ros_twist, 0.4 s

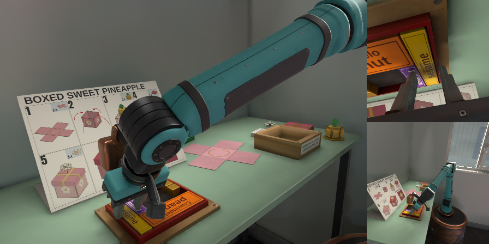R 386 694 42, 53 4 -85, -6 100 0, 35. Camera -58 865 335, 78 -57 -24, -60 -80 -5

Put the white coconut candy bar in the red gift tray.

twist: {linear: {x: 0.003, y: -0.013, z: 0.038}, angular: {x: -0.01, y: 0.01, z: 0.00}}
gripper: {position: 0.053}
